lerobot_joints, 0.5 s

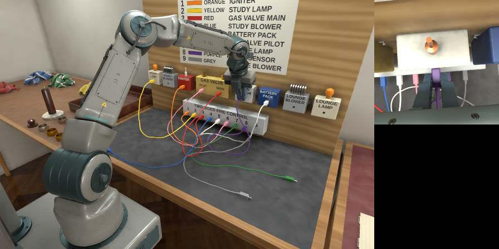R joints -17 42 -47 77 44 55 -37, 722 -109 194, 38 -1 -92, 0 -100 1, 12. Torso joints 453. Base. Camera -131 -440 528, 72 52 -46, 57 -82 -3
{"j1.pos": -16.7, "j2.pos": 42.2, "j3.pos": -46.5, "j4.pos": 76.8, "j5.pos": 44.0, "j6.pos": 54.7, "j7.pos": -36.7, "grip.pos": 11, "t1.pos": 453.0, "forward.pos": 0.0, "left.pos": 0.0, "turn_left.pos": 0.0}

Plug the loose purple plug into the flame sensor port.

{"j1.pos": -17.3, "j2.pos": 41.0, "j3.pos": -46.3, "j4.pos": 79.0, "j5.pos": 44.4, "j6.pos": 52.5, "j7.pos": -37.7, "grip.pos": 20, "t1.pos": 453.0, "forward.pos": 0.9, "left.pos": 0.0, "turn_left.pos": 0.0}
